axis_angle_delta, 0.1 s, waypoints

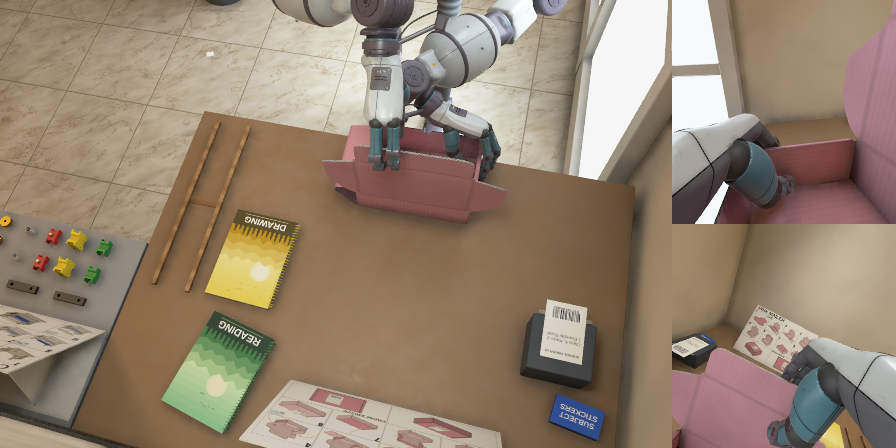R 817 129 1094, 19 15 -97, 98 5 20, 60, tips 21 18 153, 30 98 155, 5 98 155. L 675 279 829, 47 35 -81, 18 -94 -30, 4, tips 24 -48 151, 30 -73 154, 6 -73 153. Base. Camera 1433 286 2087, -39 -20 -90, -28 96 -8

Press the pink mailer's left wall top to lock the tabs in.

right position: -3.0 -0.2 -0.3; rotation: 0.90 -0.43 0.05 0.5; gripper: 6.0; thumb: 0.0 0.0 0.0; index: 0.0 0.0 0.0; middle: 0.0 0.1 0.0
left position: 0.1 0.1 -0.7; rotation: -0.33 0.87 0.36 0.5; gripper: 0.0; thumb: 0.0 -1.6 -0.6; index: -0.1 1.6 -0.5; middle: 0.0 0.7 -0.2
base: 0.0 0.0 0.0
